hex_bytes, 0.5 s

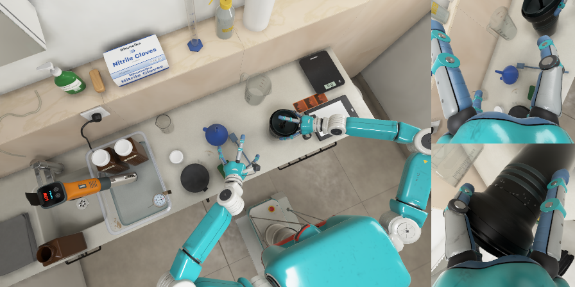R 307 1017 323, -85 50 17, -19 0 -98, 117, tips 0 -65 125, 89 0 115, 0 65 125, -88 0 115. L 84 877 167, 18 53 83, 98 0 -22, 126, tips 0 73 123, 96 0 109, 0 -73 123, -96 0 108. Camera 1150, 0 97 23, 100 0 0

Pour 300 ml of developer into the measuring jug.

6BA7ED73A8008008003228008557F47B580082980078B7D9819800813800800800800800800000800800800800800800800800800800800800
